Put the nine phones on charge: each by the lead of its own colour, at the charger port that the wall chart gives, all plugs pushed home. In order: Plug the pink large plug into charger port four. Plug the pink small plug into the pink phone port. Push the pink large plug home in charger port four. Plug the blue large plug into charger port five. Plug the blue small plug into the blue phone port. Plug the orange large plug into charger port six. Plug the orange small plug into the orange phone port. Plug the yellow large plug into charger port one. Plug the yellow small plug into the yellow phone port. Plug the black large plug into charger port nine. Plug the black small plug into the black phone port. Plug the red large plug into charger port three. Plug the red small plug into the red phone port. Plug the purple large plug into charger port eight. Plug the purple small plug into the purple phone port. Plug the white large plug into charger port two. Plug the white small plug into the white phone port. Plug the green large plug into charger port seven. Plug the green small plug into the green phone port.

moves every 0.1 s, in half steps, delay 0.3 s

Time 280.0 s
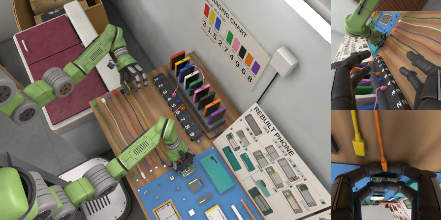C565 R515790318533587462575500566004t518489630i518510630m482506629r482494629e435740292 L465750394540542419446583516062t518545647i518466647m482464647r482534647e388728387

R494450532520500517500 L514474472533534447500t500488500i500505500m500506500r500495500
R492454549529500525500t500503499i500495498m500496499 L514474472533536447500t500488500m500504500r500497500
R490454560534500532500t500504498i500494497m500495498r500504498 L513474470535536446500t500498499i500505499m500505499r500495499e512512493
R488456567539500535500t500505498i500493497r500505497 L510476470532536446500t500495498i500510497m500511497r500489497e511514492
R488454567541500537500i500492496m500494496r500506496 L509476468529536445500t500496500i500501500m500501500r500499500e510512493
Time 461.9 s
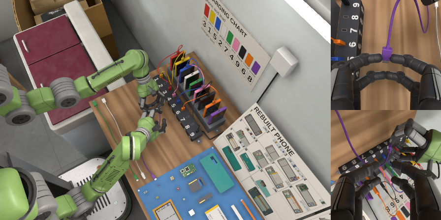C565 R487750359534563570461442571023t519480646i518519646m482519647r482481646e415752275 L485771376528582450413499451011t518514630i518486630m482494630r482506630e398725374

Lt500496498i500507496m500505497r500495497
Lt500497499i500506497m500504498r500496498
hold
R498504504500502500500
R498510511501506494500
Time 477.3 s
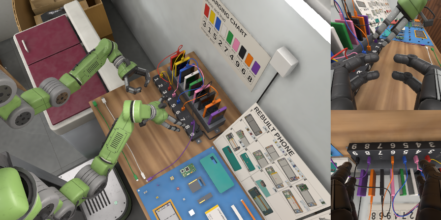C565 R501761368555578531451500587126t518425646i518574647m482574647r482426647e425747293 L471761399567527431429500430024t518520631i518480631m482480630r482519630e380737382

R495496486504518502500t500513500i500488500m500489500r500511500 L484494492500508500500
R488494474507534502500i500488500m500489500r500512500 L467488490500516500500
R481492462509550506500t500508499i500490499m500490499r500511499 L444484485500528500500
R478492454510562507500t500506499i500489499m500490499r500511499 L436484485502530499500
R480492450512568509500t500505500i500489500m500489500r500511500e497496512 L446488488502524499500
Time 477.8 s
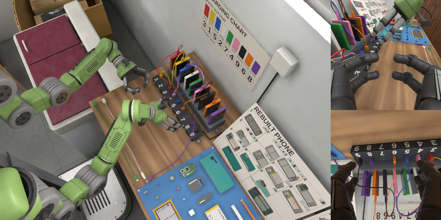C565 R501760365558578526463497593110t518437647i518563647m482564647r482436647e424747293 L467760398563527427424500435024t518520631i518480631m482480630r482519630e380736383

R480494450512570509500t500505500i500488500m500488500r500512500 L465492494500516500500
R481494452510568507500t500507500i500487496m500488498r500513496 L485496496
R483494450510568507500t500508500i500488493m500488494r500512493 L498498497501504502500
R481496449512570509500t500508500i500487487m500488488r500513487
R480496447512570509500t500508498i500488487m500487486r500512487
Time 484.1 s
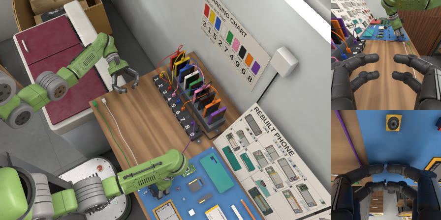C565 R481790294465591478554500416003t518490630i518509630m482507629r482492629e432725279 L456758395549528417414500449024t518520631i518480631m482480630r482519630e380729385

Rm500499500r500501500
Ri500497499m500498500r500502500
Ri500498499m500499500r500501500
hold
Ri500499500m500501500r500499500
hold
Rt500500501
R497498500
R497496500
R499494498i500499500
R499494498
Rm500500501r500500501
Ri500502501m500502501r500498501
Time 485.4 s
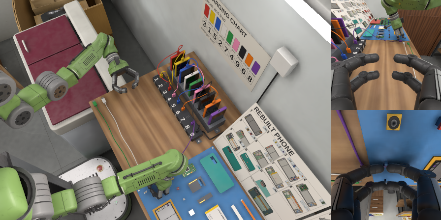C565 R481790294465591478554500416003t518490631i518509630m482508630r482492630e432724279 L456758395549528417414500449024t518520631i518480631m482480630r482519630e380729385

hold
Ri500502500
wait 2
R497500500t500496500i500503500m500504500r500496500
Ri500504500
Rm500504500
hold
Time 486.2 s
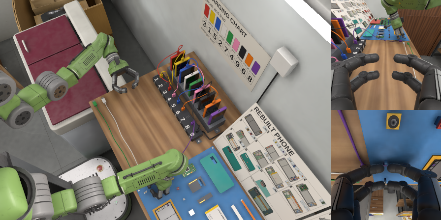C565 R481789294465591478554500416004t518490631i518510630m482510631r482490631e432724279 L456758395549528417414500449024t518520631i518480631m482480630r482519630e380729385

R500502500
hold
R497502500
R497502500
R499502498
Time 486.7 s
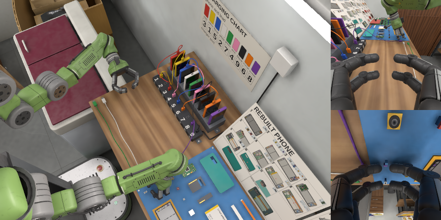C565 R481790294465591478554500416012t518486631i518514630m482514631r482486631e432724279 L456758395549528417414500449024t518520631i518480631m482480630r482519630e380729385

hold
hold
Rt500506500i500495500m500495500r500505500
hold
Ri500495500m500495500r500505500
Rt500504500i500499500m500495500r500505500
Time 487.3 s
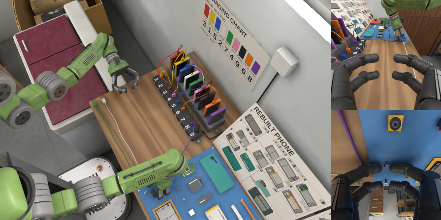C565 R481790295465591478554500416012t518486631i518514630m482514631r482486631e432724279 L456758395549528417414500449024t518520631i518480631m482480630r482519630e380729385

Rt500498500m500495500r500505500
Rt500499499i500498499m500499499r500501499
Rt500501498i500494497m500497497r500503497
hold
Rt500503499i500495498
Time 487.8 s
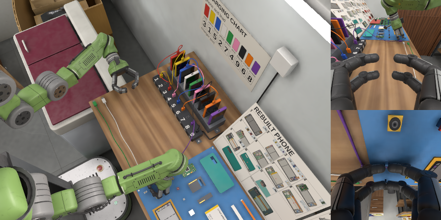C565 R481790294465591478554500416004t518491631i518511631m482507631r482493631e432724279 L456758395549528417414500449024t518520631i518480631m482480630r482519630e380729385

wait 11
R497498500
R497496500
R499494498
R499494498
hold
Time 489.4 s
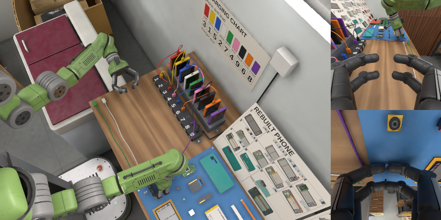C565 R481790294465591478554500416002t518492630i518509630m482507629r482494629e432724279 L456758395549528417414500449024t518520631i518480631m482480630r482519630e380729385

hold
R499498498i500497498m500498499r500502499
hold
hold
hold
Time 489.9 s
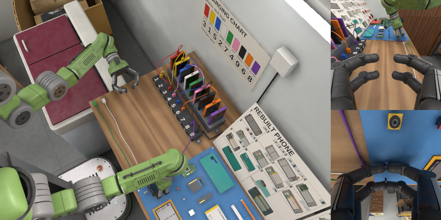C565 R481789294465591478554500416001t518492630i518509630m482507629r482494629e432724279 L456758395549528417414500449024t518520631i518480631m482480630r482519630e380729385

hold
R500498500
R503498500
hold
R502498499
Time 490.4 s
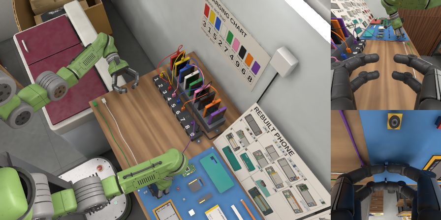C565 R481789294465591478554500416001t518492630i518509630m482507629r482494629e432724279 L456758395549528417414500449024t518520631i518480631m482480630r482519630e380729385

R502496499
hold
hold
hold
R500500500
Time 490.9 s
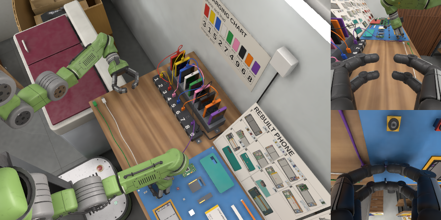C565 R482789295465591478554500416001t518492630i518509630m482507629r482494629e433723280 L456758395549528417414500449024t518520631i518480631m482480630r482519630e380729385

R502500499
R503500500
hold
hold
hold
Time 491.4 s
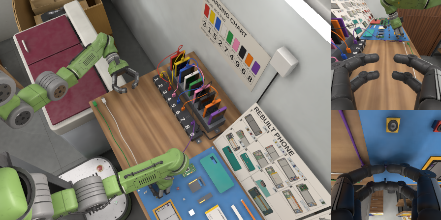C565 R482789295465591478554500416001t518492630i518509630m482507629r482494629e433723280 L456758395549528417414500449024t518520631i518480631m482480630r482519630e380729385

R500498500
hold
R503500500
Re507490502 Le501502502
hold
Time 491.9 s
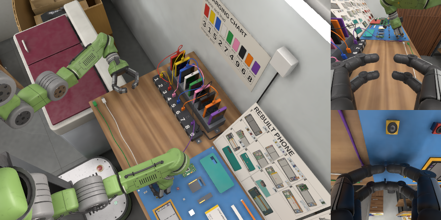C565 R483789295465591478554500416001t518492630i518509630m482507629r482494629e434723280 L456758395549528417414500449024t518520631i518480631m482480630r482519630e380729385

R500500500
hold
hold
hold
hold
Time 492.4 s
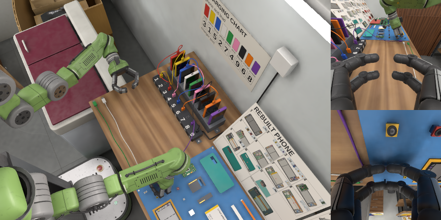C565 R483789295465591478554500416001t518492630i518509630m482507629r482494629e434722280 L456758395549528417414500449024t518520631i518480631m482480630r482519630e380730385

R500500500
hold
R502500499
R502500499
R500500500
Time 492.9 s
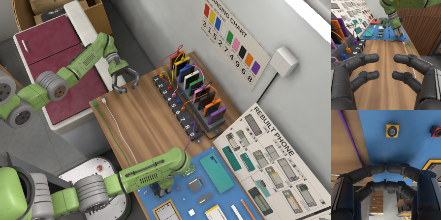C565 R483789295465591478554500416001t518492630i518509630m482507629r482494629e435722280 L456758395549528417414500449024t518520631i518480631m482480630r482519630e380730385

R500500500
hold
Ri500498500
hold
hold
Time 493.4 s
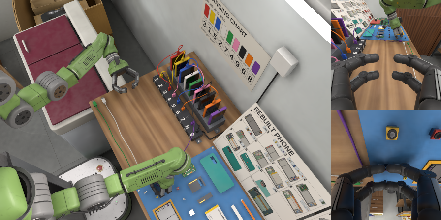C565 R484789296465591478554500416001t518492630i518509630m482507629r482494629e435722281 L456758395549528417414500449024t518520631i518480631m482480630r482519630e380730385

R499500498i500497498
R500502500
hold
R500502500i500497499
hold
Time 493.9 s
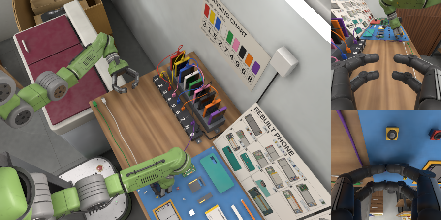C565 R484790296465591478554500416000t518492630i518508630m482507629r482494629e435722281 L456758395549528417414500449024t518520631i518480631m482480630r482519630e380730385

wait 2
Rt500501500i500499500m500499500r500501500
Rt500500499i500500499m500499500r500501500
Rt500499500i500501500m500501500r500499500
Rt500498500i500502500m500502500r500498500
Rt500497500i500503500m500503499r500497499
Rt500494500i500506500m500506500r500493500
Rt500494501m500506501
Rm500505501r500494501
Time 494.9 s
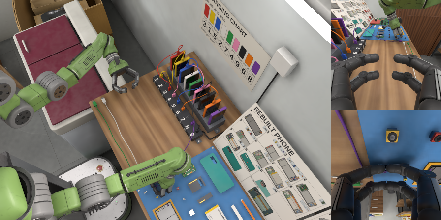C565 R484790296465591478554500416003t518491630i518510630m482508630r482492630e435722281 L456758395549528417414500449024t518520631i518480631m482480630r482519630e380730385

Rm500503501r500497501
hold
R499496498
R499494498
R496494498
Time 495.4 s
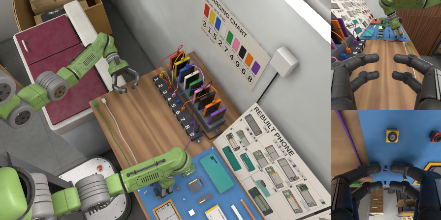C565 R484790296465591478554500416014t518485631i518515630m482515630r482485630e435722281 L456758395549528417414500449024t518520631i518480631m482480630r482519630e380730385

R491492494
R487494492
R484496492
R488498494
hold
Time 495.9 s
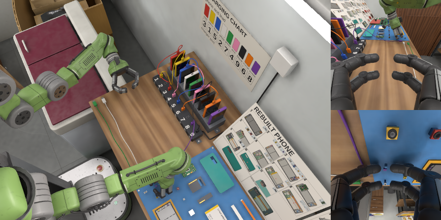C565 R483788295465591478554500416014t518485631i518515630m482515631r482485630e434721280 L456758395549528417414500449024t518520631i518480631m482480630r482519630e380730385

R498500497
hold
hold
R489502496498510501500
R482506493498518501500
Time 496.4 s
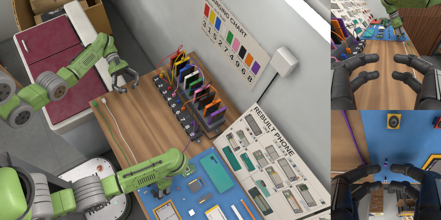C565 R481788294465591478554500416014t518485631i518515630m482515631r482485630e432721279 L456758395549528417414500449024t518520631i518480631m482480630r482519630e380730385

R486508495500514500500
R495506496
R499504498
R500504500
hold
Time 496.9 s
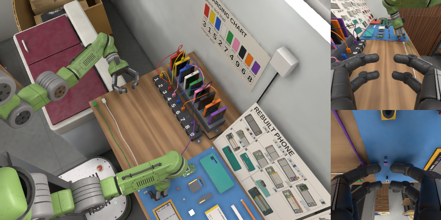C565 R479790294462591480546500411014t518485631i518515630m482515631r482485630e431721279 L456758395549528417414500449024t518520631i518480631m482480630r482519630e380730385

hold
Rt500503500i500498500m500497500r500503500
Rt500505500i500496500m500495500r500505500
hold
Rt500504501i500496501m500495500r500505500
Rt500503501i500496501m500495500r500505500
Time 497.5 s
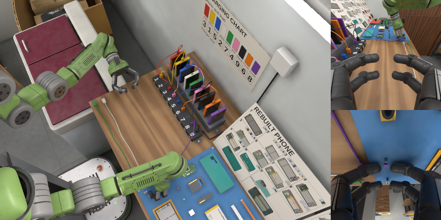C565 R479790294462591480546500411012t518486630i518514630m482514631r482486631e432722279 L456758395549528417414500449024t518520631i518480631m482480630r482519630e380730385

Rt500503500i500496500m500495500r500505500
Rt500503500i500495500m500495500r500505500
Rt500500499i500498499m500498499r500501499
Rt500501498i500496497m500497497r500503497
hold
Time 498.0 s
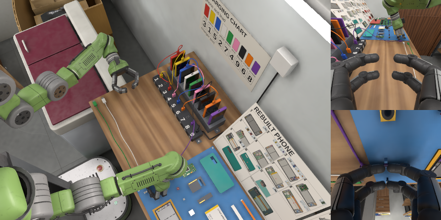C565 R479790294463591480546500411001t518492631i518509631m482507631r482493631e432722279 L456758395549528417414500449024t518520631i518480631m482480630r482519630e380730385

Rt500504499i500495498m500496498r500505498
Rt500503499i500496499m500497499r500503499
hold
hold
hold
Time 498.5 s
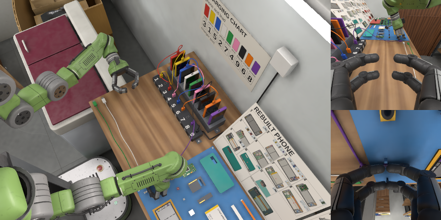C565 R479790294462591480546500411001t518492630i518509631m482506630r482494630e431722279 L456758395549528417414500449024t518520631i518480631m482480630r482519630e380730385

hold
hold
Ri500495498m500496498r500504498
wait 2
R498498497
R498494497
R499492498r500503499
R499490498i500496498m500497499
R499488498
R497488500
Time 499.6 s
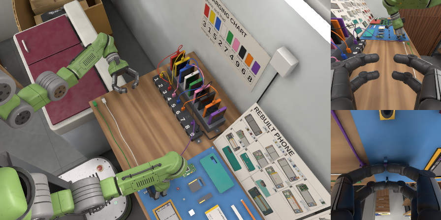C565 R479789294462591480546500411001t518492631i518509631m482506630r482494630e431721278 L456758395549528417414500449024t518520631i518480631m482480630r482519630e380730385

Rm500497498
R499498498
hold
hold
R503498500500498500500
R508498504
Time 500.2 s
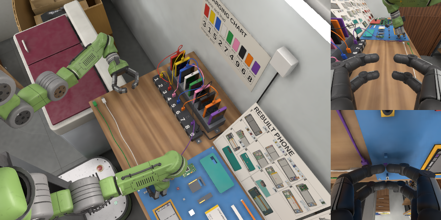C565 R479788294462591480546500411001t518492631i518509631m482506630r482494631e431720279 L456758395549528417414500449024t518520631i518480631m482480630r482519630e380730385

R512500506500496500500
R514500505
R514500505500496500500
R511500504
R504502502
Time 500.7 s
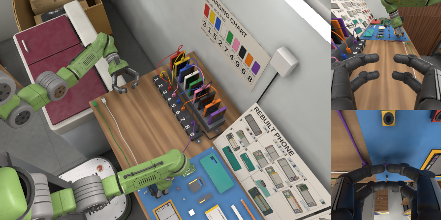C565 R482788295463590479548500412001t518492631i518509631m482506630r482494631e434720280 L456758395549528417414500449024t518520631i518480631m482480630r482519630e380730385

R500504500
hold
hold
hold
Rt500502499i500497498m500498499r500502499
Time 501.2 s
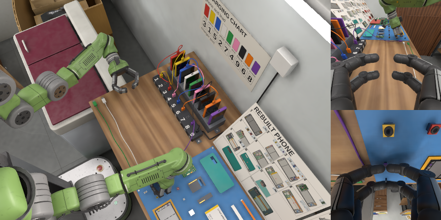C565 R483788296463590479549500413001t518492631i518509631m482506630r482494631e436720281 L456758395549528417414500449024t518520631i518480631m482480630r482519630e380730385

Rt500501500i500499500m500499500r500501500
Rt500499500i500501500m500501500r500499500
Rt500498500m500501500
Rt500497500i500503500m500502500r500498500
Rt500497500i500503500m500503500r500497500
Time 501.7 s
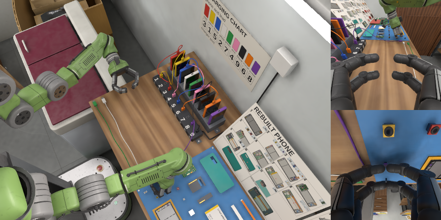C565 R483788296463590479549500413002t518491631i518509631m482507631r482493631e436720281 L456758395549528417414500449024t518520631i518480631m482480630r482519630e380730385

Rt500496500i500505500m500506500r500494500
hold
Ri500502500
hold
hold
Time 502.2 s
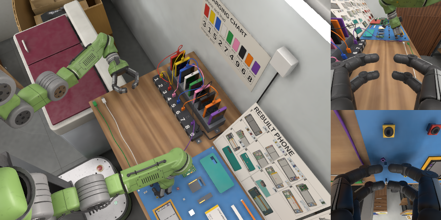C565 R483788296463590479549500413011t518487631i518513631m482512631r482488631e436720281 L456758395549528417414500449024t518520631i518480631m482480630r482519630e380730385

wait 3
R499498498500486500500t500499500i500501500m500501500r500499500
R502498499500474500500e496514505
R504498499500466500500
R504500499500464500500
R506498501500462500500
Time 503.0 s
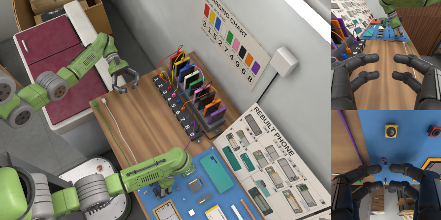C565 R484788296465590475557500418013t518485631i518515631m482514631r482486631e435721281 L456758395549528417414500449024t518520631i518480631m482480630r482519630e380730385

R504500499500462500500e491506504
R504500499500464500500
R502500499500468500500
R500504500500482500500e494506502
R500508500502494499500
